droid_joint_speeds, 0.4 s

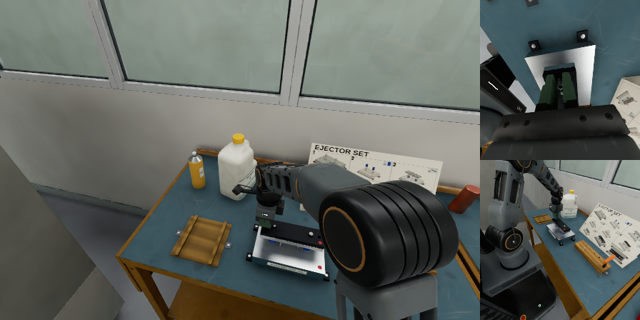R joints -23 20 105 0 54 118, 460 175 133, -1 0 -100, 100 -9 -1, 12. Torso joints 424. Base. Camera 26 182 687, 79 14 -59, 17 -99 0

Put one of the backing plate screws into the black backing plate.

[0.00, 0.01, 0.01, 0.00, -0.03, 0.00, 0.71, 0.000, 0.000, 0.000, 0.000]
